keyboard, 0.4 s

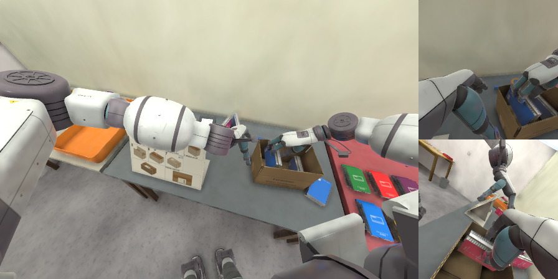R 326 568 366, -22 97 6, -96 -23 15, 24, tips 21 36 152, 30 80 154, 5 81 154. L 170 519 363, 49 87 -7, -13 -1 -99, 119, tips 21 14 152, 30 -130 154, 6 -130 155. Base. Head -14 52. Camera 770, 0 78 62, 100 0 0

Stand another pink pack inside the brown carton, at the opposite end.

R> a4 f77 w1 x15
